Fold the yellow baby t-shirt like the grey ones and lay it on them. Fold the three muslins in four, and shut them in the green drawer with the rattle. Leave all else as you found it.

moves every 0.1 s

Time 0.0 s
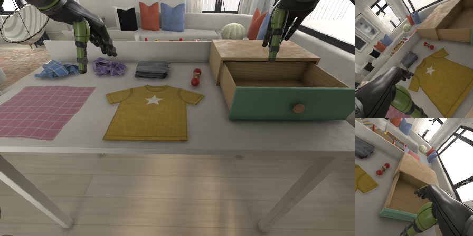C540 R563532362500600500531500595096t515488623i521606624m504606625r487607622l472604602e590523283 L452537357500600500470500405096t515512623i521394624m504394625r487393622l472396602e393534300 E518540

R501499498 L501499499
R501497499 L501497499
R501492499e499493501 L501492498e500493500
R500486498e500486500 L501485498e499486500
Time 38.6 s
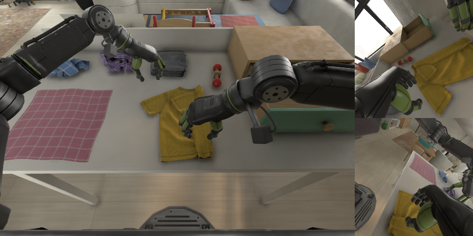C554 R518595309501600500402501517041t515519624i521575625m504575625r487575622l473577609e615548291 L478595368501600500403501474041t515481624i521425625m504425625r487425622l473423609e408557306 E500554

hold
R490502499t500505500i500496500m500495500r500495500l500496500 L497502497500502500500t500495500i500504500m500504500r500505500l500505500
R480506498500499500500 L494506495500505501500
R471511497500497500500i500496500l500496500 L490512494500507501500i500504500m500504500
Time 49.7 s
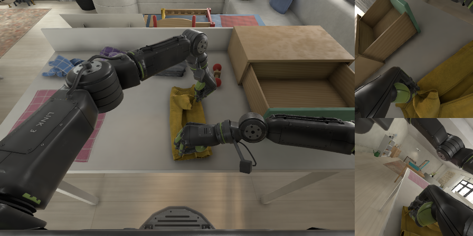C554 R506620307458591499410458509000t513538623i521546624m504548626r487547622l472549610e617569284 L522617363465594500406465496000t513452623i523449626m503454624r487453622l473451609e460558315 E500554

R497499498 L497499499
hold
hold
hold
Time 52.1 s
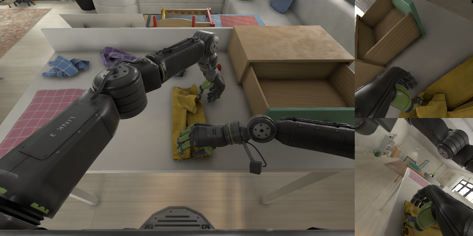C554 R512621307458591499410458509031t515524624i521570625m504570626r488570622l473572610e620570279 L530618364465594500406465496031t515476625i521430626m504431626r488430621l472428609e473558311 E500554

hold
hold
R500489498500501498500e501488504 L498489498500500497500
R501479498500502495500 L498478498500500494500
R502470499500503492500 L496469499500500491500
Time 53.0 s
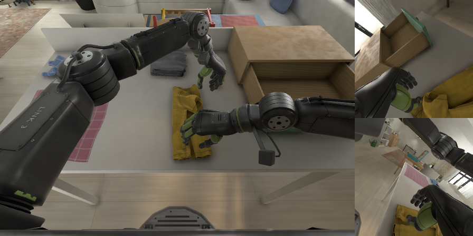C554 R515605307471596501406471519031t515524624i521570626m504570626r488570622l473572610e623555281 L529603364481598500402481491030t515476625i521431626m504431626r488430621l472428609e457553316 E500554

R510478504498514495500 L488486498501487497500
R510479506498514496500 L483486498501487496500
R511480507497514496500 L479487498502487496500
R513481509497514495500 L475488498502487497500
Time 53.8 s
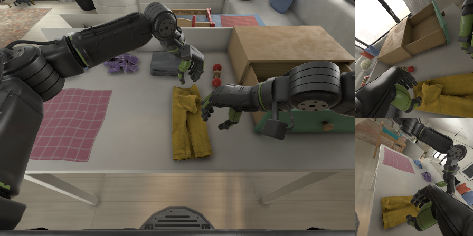C554 R529589316486599504421487560031t515524624i521570626m504570626r488570622l473572610e626546276 L510593363491600498413491451030t515476625i521431626m504431626r488430621l472428609e428550314 E500554

R519487518498514495500 L459493496501487497500e461497488
R520490519498514495500 L456494496501488497500e460497485
R521492520498514495500 L453495496501488497500
R523492522498514495500e500493500 L450496496501487497500
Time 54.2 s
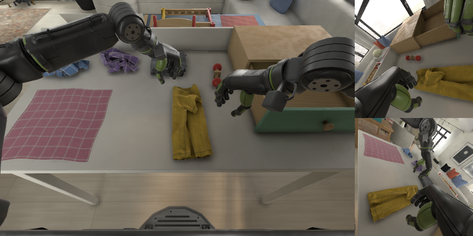C554 R537584324493600503433493574031t515524624i521570626m504570626r488570622l473572610e627543275 L494591362495600499422496437030t515476625i521431626m504431626r488430621l472428609e410548308 E500554

R523494522498513495500e499491501 L450497496501487497500
R519497519499511496500e499497502 L457498497501490498500
R514498514499508497500e498499503 L469499497500493499500
R508499507 L483499498500496499500
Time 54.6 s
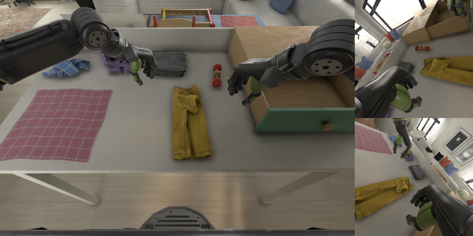C554 R547583333500600500449500586031t515524624i521570626m504570626r488570622l473572610e627541276 L474590361500600500435500424030t515476625i521431626m504431626r488430621l472428609e397549298 E500554

R503499501500501499500
hold
hold
hold
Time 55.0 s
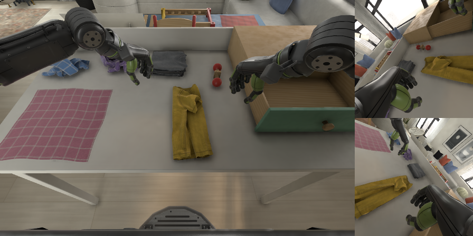C554 R548583334501600500450500586031t515524624i521570626m504570626r488570622l473572610e626541276 L473590361500600500436500423030t515476625i521431626m504431626r488430621l472428609e395549297 E500554

hold
R492501492500502500500t500497500i500503500m500503500r500503500l500503500
R484504485500504501500
R476509478500505501500t500498500
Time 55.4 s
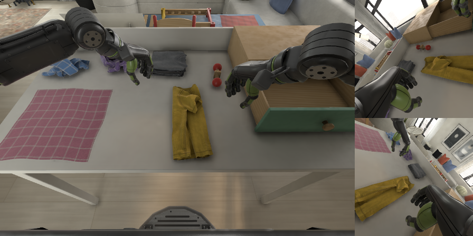C554 R543584330500600500453500588036t515522624i521572626m504572626r488572622l473574610e625541277 L473590361500600500436500423030t515476625i521431626m504431626r488430621l472428609e395549297 E500554

R471514473500507500500
R469517473500508500500
R471518475501508500500
R474520477500508500500
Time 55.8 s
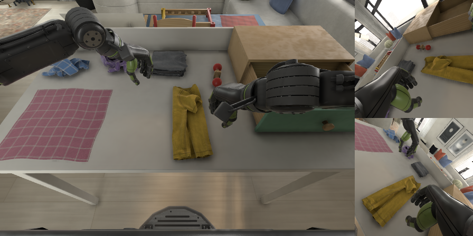C554 R531592319500600501463500593036t515521624i521572626m504572626r488573622l473575610e618542288 L473590361500600500436500423030t515476625i521431626m504431626r488430621l472428609e396549298 E500554

R475522480499508501500
R480520486499506501500
R490511493500503500500
R498502497
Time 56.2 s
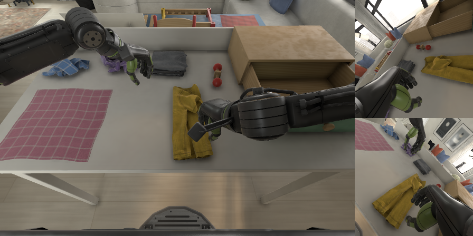C554 R525599314500600500470500595036t515521624i521572626m504572626r488573622l473575610e609547298 L473590361500600500436500423030t515476625i521431626m504431626r488430621l472428609e396549297 E500554

hold
hold
hold
hold
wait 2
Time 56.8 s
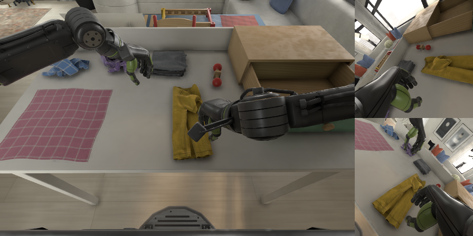C554 R525599315500600500470500595036t515521624i521572626m504572626r488573622l473575610e609547298 L473590361500600500436500423030t515476625i521431626m504431626r488430621l472428609e396549297 E500554

R501499499
hold
hold
hold
R499504498
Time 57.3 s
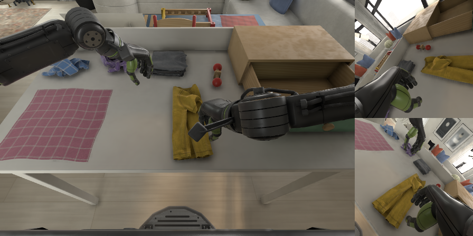C554 R525599315500600500470500595036t515521624i521572626m504572626r488573622l473575610e609547298 L473590361500600500436500423030t515476625i521431626m504431626r488430621l472428609e396549297 E500554

R496513496
R491524493
R487534491
R486539490
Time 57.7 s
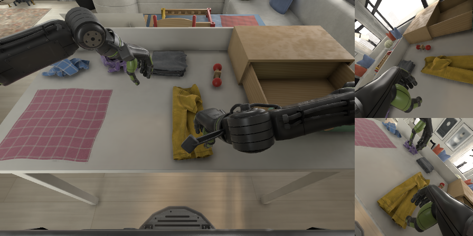C554 R522607313500600500470500595036t515521624i521572626m504572626r488573622l473575610e604554301 L473590361500600500436500423030t515476625i521431626m504431626r488430621l472428609e396549298 E500554

R485540489
R487536490
R490528492
R494518494500501501500
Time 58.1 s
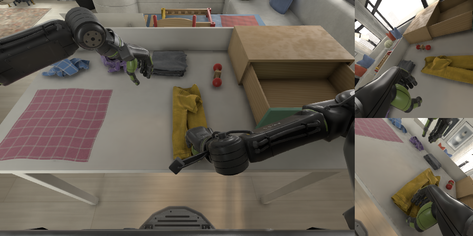C554 R516624309501600500470500595036t515521624i521572626m504572625r488573622l473575610e597567303 L473590361500600500436500423030t515476625i521431626m504431626r488430621l472428609e396549297 E500554

R498509497
R500506497i501501500
R500504497
R500503497
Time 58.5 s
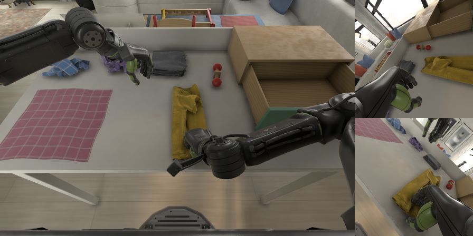C554 R515625309499600502471498596036t515521624i520572625m504572625r488572622l473575610e596568304 L473590361500600500436500423030t515476625i521431626m504431626r488430621l472428609e396549298 E500554

R501502497i501501501m500502501
hold
R501502498i501501501
R501501498
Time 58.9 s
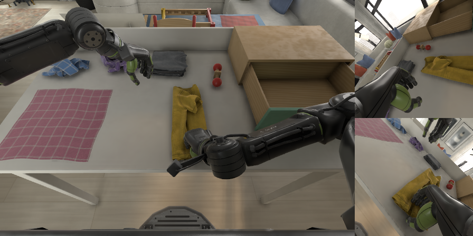C554 R515625309499600501471499596036t515521624i521572625m504572625r488573622l473575610e596568303 L473590361500600500436500423030t515476625i521431626m504431626r488430621l472428609e396549298 E500554

Rm501501501
R500502498
Rm500501501
hold
hold
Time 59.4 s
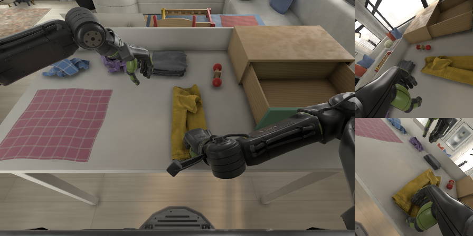C554 R515624309499600501471499596036t515521624i521572626m504572625r488573622l473575610e596568304 L473590361500600500436500423030t515476625i521431626m504431626r488430621l472428609e396549298 E500554

Rm500501501
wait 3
Rt500505500i500494499m500495500r500494500l500497500
Ri500494500
Ri500494500m500495500r500494500l500497500
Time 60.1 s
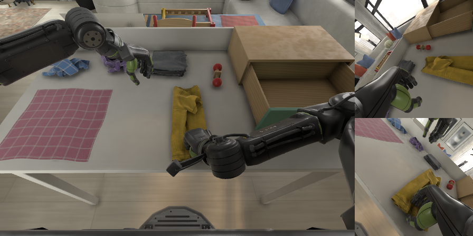C554 R515625309499600501471499596028t515525624i521568626m504568625r488567622l473572610e596568304 L473590361500600500436500423030t515476625i521431626m504431626r488430621l472428609e396549298 E500554

R502501498t500504500i500495500m500495500r500494500l500496500
Ri500494500m500495500r500494500l500495500
R502502498t500504500i500494500m500495500r500494500l500495500
Rt500504500i500494500m500496500r500494500l500494500
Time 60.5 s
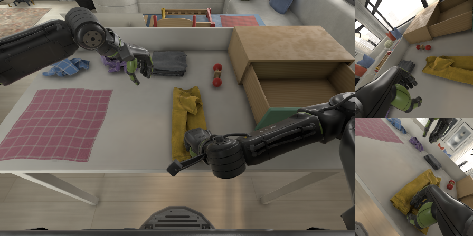C554 R515624309499600501471499596020t515529624i521563626m504563625r488561622l473567610e596568303 L473590361500600500436500423030t515476625i521431626m504431626r488430621l472428609e396549297 E500554

Rt500504500i500493499m500496500r500494500l500494500
Rt500504500i500493499m500496500r500494499l500494500
Rt500504500i500494499m500496500r500494499l500494500
Rt500504500i500495500m500496500r500494500l500494500
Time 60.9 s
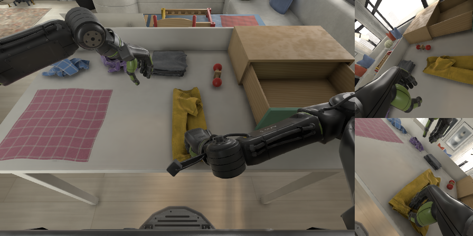C554 R515625309499600501471499596008t515534624i521556625m504558625r488553621l472559610e597568303 L473590361500600500436500423030t515476625i521431626m504431626r488430621l472428609e396549297 E500554

Rt500505500i500496500m500496501l500494499
Rt500505500i500495500m500496501r500495500l500494499
Rt500505500i500495500m500496501l500494500
Rt500506500i500494499m500495500l500495500
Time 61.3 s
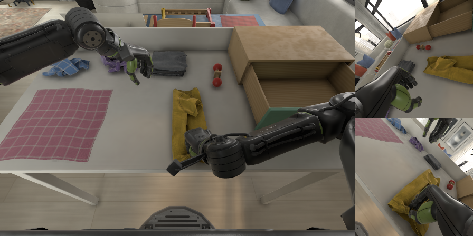C554 R515624309499600501471499596001t516537625i521552626m504553626r488547622l472551609e597568303 L473590361500600500436500423030t515476625i521431626m504431626r488430621l472428609e396549297 E500554

Rt499507500m500494500
Ri500497499m500499499
R502502498t502522492i498488496m500494497
R502502498t504538480i497480490m501489494
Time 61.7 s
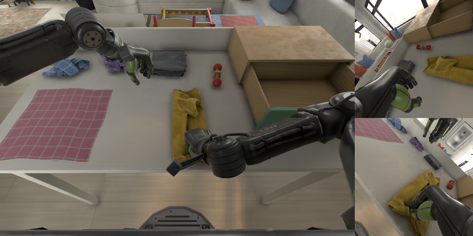C554 R515624309500600500471499596000t515539626i521551626m504553626r488547622l472549609e596568304 L473590361500600500436500423030t515476625i521431626m504431626r488430621l472428609e396549298 E500554

Rt507548469i496473485m501485492
Rt507547470
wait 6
R501501498
hold
hold
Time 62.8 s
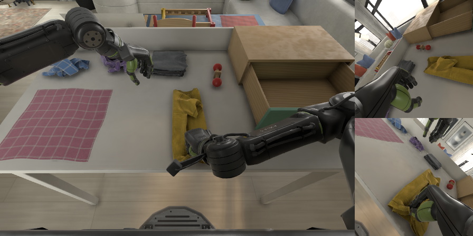C554 R515624308500600500471500596000t516540625i522551626m507552625r488547622l472549609e596568304 L473590361500600500436500423030t515476625i521431626m504431626r488430621l472428609e396549298 E500554

hold
R501502499
hold
hold
R501501499
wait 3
R501496499
R502490500499501499500
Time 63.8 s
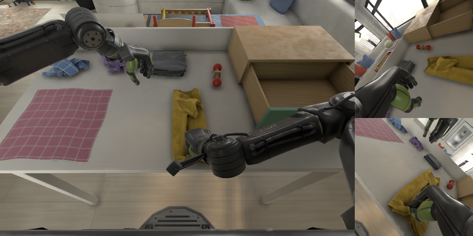C554 R515624308500600500471500596000t516540625i522551626m507552625r488547622l472549609e596568304 L473590361500600500436500423030t515476625i521431626m504431626r488430621l472428609e396549298 E500554

R501483503500502499500
R500478505500503500500t506543472i496477487
R500477507500503500500
R501478508499503500500e501484503
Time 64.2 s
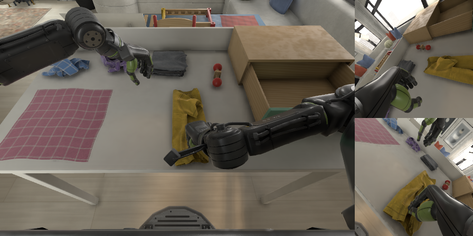C554 R515616311500600499475501597000t515542624i522548625m507553626r488547622l472549609e596563305 L473590361500600500436500423030t515476625i521431626m504431626r488430621l472428609e396549297 E500554

R501480511498503500500e501481503
R500481514497503500500e502484502
R500482517496502500500e502488500
R500482518496502500500e502488500
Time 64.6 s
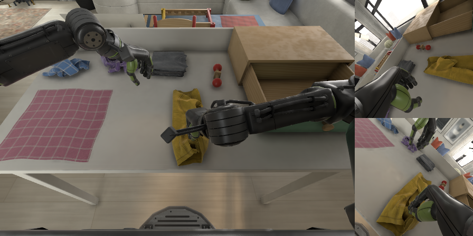C554 R515608317500600495479505598000t515543624i522548625m507553626r488547622l472549609e596557306 L473591361500600500436500423030t515476625i521431626m504431626r488430621l472428609e396549297 E500554

R500485519497503500500e501489501
R500488520497503500500e498489502
R500490520497502500500e500493501
R500491520497502500500
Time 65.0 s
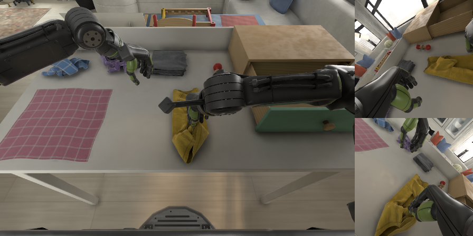C554 R515603325500599489482510598000t515543624i522548625m507553626r488547622l472549609e596552306 L473590361500600500436500423030t515476625i521431626m504431626r488430621l472428609e396549297 E500554

R500492521497501500500
R500495521497501499500
R500494523498501500500
R500495522498501500500
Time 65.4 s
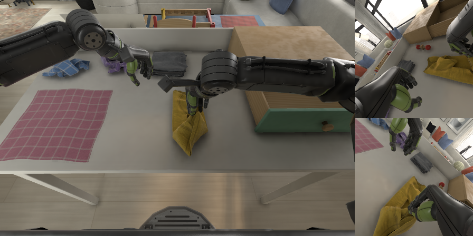C554 R515601334500599485484514598000t515543624i522548625m507553626r488547622l472549609e595552307 L473591361500600500436500423030t515476625i521431626m504431626r488430621l472428609e396549297 E500554

R500497518498501500500
R500498513498501500500
R501499507
hold
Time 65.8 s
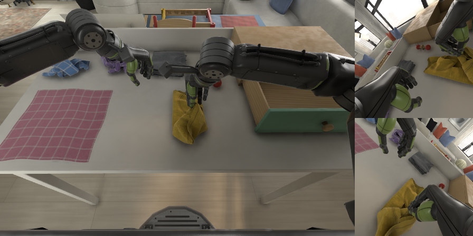C554 R515600341500598482485518597000t515543624i522548625m507553626r488547622l472549609e593551308 L473591361500600500436500423030t515476625i521431626m504431626r488430621l472428609e396549297 E500554

hold
hold
hold
hold
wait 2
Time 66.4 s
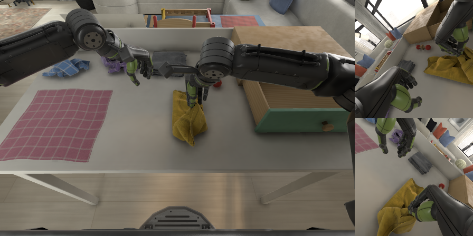C554 R515600341500598482485518597000t515543624i522548625m507553626r488547622l472549609e593551308 L473591361500600500436500423030t515476625i521431626m504431626r488430621l472428609e396549297 E500554

hold
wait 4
R500499494501500500500
R500499487502499500500
R501499481502498500500
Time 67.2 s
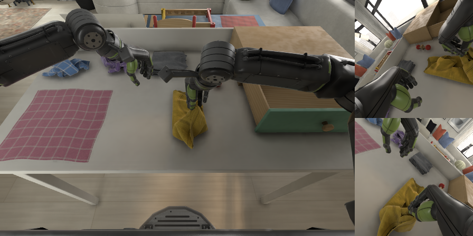C554 R515600338500599484484516597000t515543624i522548625m507553626r488547622l472549609e594552308 L473591361500600500436500423030t515476625i521431626m504431626r488430621l472428609e396549297 E500554

R502499477503498500500e506498497
R502499476503498500500e507497497
R501500476503498500500
R501501477503498501500
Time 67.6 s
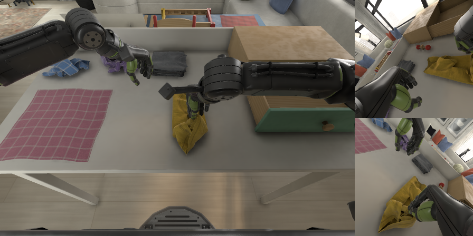C554 R515600328501599489481511598000t515543624i522548625m507553626r488547622l472549609e596551307 L473590361500600500436500423030t515476625i521431626m504431626r488430621l472428609e396549297 E500554

R501501478504497501500
R501503478504497500500
R501505478503496500500
R501509479503496500500
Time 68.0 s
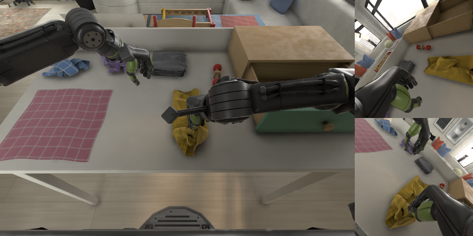C554 R515602320500600493477506597000t515543624i522548625m507553626r488547622l472549609e598553306 L473590361500600500436500423030t515476625i521431626m504431626r488430621l472428609e396549297 E500554

R501513480503496500500
R500516481503496500500
R501517482503496500500
R501517485503495500500e502511497
